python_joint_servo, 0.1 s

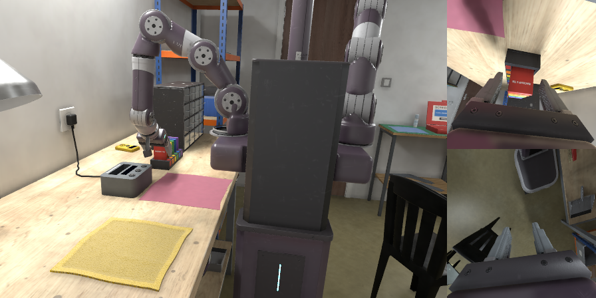R joints 14 11 12 133 -1 29 -5, 299 -250 281, -9 1 -100, 13 99 0, 45. L joints 101 34 16 127 -103 -45 4, 160 475 229, 70 3 -72, -2 100 2, 76. Torso joints 773. Base. Camera -919 48 562, 95 15 -27, 17 -98 4
right.servo_j([0.246, 0.200, 0.206, 2.319, -0.023, 0.508, -0.093])
right.gripper.move(0.045)
left.servo_j([1.769, 0.591, 0.275, 2.211, -1.791, -0.784, 0.065])
left.gripper.move(0.076)
torso.move(0.773)
base.move(0.000, 0.000, 0.000)

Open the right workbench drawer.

right.servo_j([0.247, 0.201, 0.206, 2.318, -0.022, 0.507, -0.095])
left.servo_j([1.793, 0.519, 0.240, 2.258, -1.848, -0.790, 0.124])
